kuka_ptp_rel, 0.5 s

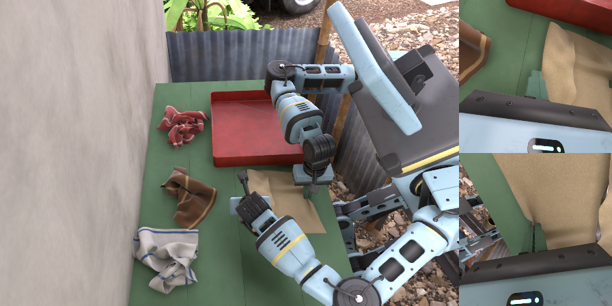R joints 127 7 -92 115 -89 87 18, 353 38 13, 1 1 -100, 100 -1 1, 2. L joints 109 38 -76 97 103 -63 -39, 547 62 21, -1 -65 -76, -100 1 0, 0. Torso joints 289. Base. Camera 642 735 974, -4 -68 -73, -100 6 0

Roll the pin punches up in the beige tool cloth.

R: PTP_REL {A1 1.68, A2 0.23, A3 2.18, A4 -0.87, A5 2.54, A6 1.51, A7 -1.09}
R: GRIP(0.0)
L: PTP_REL {A1 0.01, A2 0.02, A3 -0.01, A4 0.07, A5 -0.03, A6 0.02, A7 0.05}
